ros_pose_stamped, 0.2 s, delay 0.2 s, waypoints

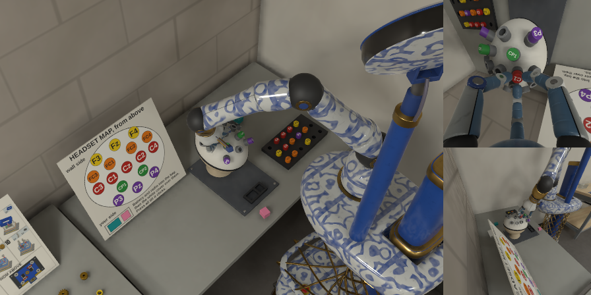R 474 273 992, 25 -41 -88, 42 86 -28, 19, tips 0 -18 145, 16 9 146, -14 9 146. Base. Camera -400 913 2331, 49 -37 -79, -61 -79 -1
pose: {position: {x: 0.4741, y: 0.2729, z: 0.9922}, orientation: {x: 0.189, y: 0.951, z: -0.180, w: 0.168}}
gripper: {position: 0.0193}
thumb: {thumb_x: 0.0000, thumb_y: -0.0183, thumb_z: 0.1453}
index: {index_x: 0.0157, index_y: 0.0089, index_z: 0.1457}
middle: {middle_x: -0.0142, middle_y: 0.0087, middle_z: 0.1458}
base: {forward: 0.0000, left: 0.0000, turn_left: 0.000}

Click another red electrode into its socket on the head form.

pose: {position: {x: 0.4646, y: 0.2274, z: 1.0216}, orientation: {x: 0.190, y: 0.961, z: -0.148, w: 0.136}}
gripper: {position: 0.0261}
thumb: {thumb_x: 0.0000, thumb_y: -0.0203, thumb_z: 0.1458}
index: {index_x: 0.0183, index_y: 0.0103, index_z: 0.1465}
middle: {middle_x: -0.0185, middle_y: 0.0108, middle_z: 0.1467}
